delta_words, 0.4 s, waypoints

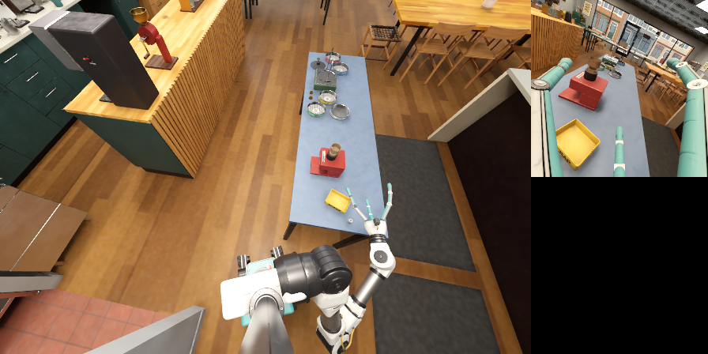R 482 804 341, 10 8 99, 99 11 -11, 175, tips 0 -96 200, 83 48 200, -83 48 200. Base. Camera 1086, 0 88 47, 100 0 0

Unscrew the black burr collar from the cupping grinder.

R left 16 up 9 away 59 tipnear 14 cw 3 tipleft 17 close 31t500519500i484491500m516491500 B500499500
